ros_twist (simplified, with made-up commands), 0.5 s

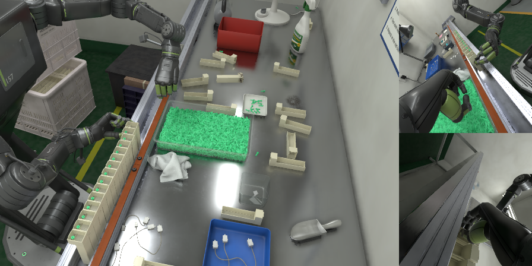R 431 27 81, 100 7 0, -7 100 3, 0, tips 14 39 124, 23 54 125, 6 54 125, -10 43 56, -22 42 51. L 503 165 140, 1 -1 -100, 0 100 -1, 0, tips 18 -36 106, 19 -54 108, 7 -44 66, -10 -41 59, -22 -40 53. Base. Camera 768 -745 870, -10 71 -69, 98 18 4

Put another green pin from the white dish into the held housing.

right_twist: {linear: {x: 0.000, y: 0.000, z: 0.000}, angular: {x: 0.00, y: 0.00, z: 0.00}}
right_gripper: {position: 0.009}
right_thumb: {thumb_x: 0.002, thumb_y: -0.007, thumb_z: 0.000}
right_index: {index_x: -0.001, index_y: 0.006, index_z: 0.000}
right_middle: {middle_x: 0.000, middle_y: 0.007, middle_z: 0.000}
right_ring: {ring_x: 0.000, ring_y: -0.004, ring_z: 0.011}
right_little: {little_x: -0.001, little_y: -0.001, little_z: 0.005}
left_twist: {linear: {x: 0.000, y: 0.000, z: 0.000}, angular: {x: 0.00, y: 0.00, z: 0.00}}
left_gripper: {position: 0.000}
left_thumb: {thumb_x: 0.000, thumb_y: 0.000, thumb_z: 0.000}
left_index: {index_x: 0.000, index_y: 0.000, index_z: 0.000}
left_middle: {middle_x: 0.000, middle_y: 0.000, middle_z: 0.000}
left_ring: {ring_x: 0.000, ring_y: 0.000, ring_z: 0.000}
left_little: {little_x: 0.000, little_y: 0.000, little_z: 0.000}
cmd_vel: {linear: {x: 0.000, y: 0.000}, angular: {z: 0.000}}
